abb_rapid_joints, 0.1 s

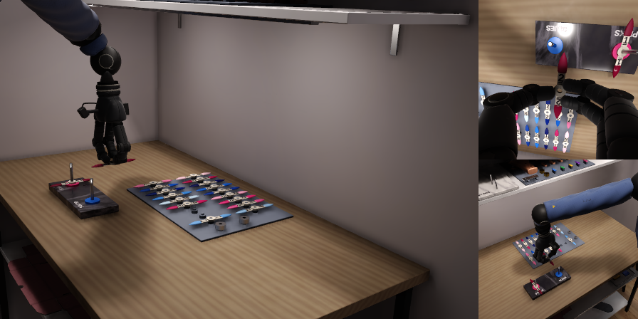R joints -16 132 7 108 -69 31 68, 609 -621 110, -6 -9 -99, 59 80 -11, 9, tips 0 -16 159, 15 16 160, -15 15 160. Torso joints 415. Base. Camera -592 -1293 534, 92 26 -29, 28 -96 3
MoveAbsJ [-16.2,132.3,6.8,108.0,-69.3,30.9,68.3], vmax, fine, tool0;
g_MoveTo 9.1;
Set_thumb [0.0,-16.3,158.7];
Set_index [15.2,15.8,160.2];
Set_middle [-15.2,14.7,159.6];
Set_torso [415.3];
Set_base [0.0,0.0,0.0];

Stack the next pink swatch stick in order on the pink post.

MoveAbsJ [-18.7,133.8,11.8,111.2,-68.1,31.4,74.6], vmax, fine, tool0;
g_MoveTo 0.0;
Set_thumb [0.0,-10.4,155.7];
Set_index [15.2,10.9,157.9];
Set_middle [-15.2,10.9,157.6];
